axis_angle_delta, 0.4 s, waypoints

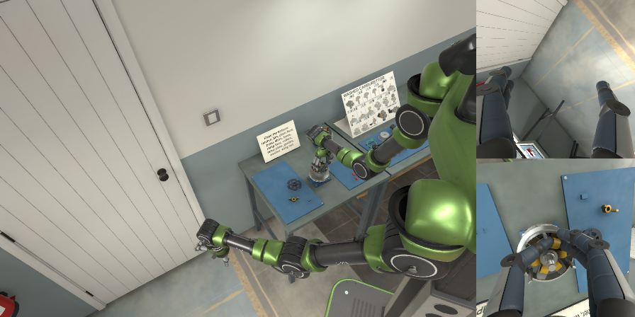R 430 -473 939, 1 35 -94, 67 69 26, 8, tips 0 -13 145, 12 11 145, -12 14 146. L 727 220 1018, 48 0 -88, -88 0 -48, 126, tips 0 75 145, 12 -74 147, -12 -74 147. Base. Camera 211 614 2184, 40 -58 -71, -89 -43 -15

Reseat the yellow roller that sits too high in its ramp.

right position: -0.1 -0.1 0.1; rotation: -0.27 0.96 0.00 2.6; gripper: 0.6; thumb: 0.0 0.1 -0.1; index: 0.0 0.0 0.0; middle: 0.0 -0.1 -0.1
left position: 0.0 0.0 0.0; rotation: 0.34 -0.94 0.01 0.1
base: 0.0 0.0 0.0
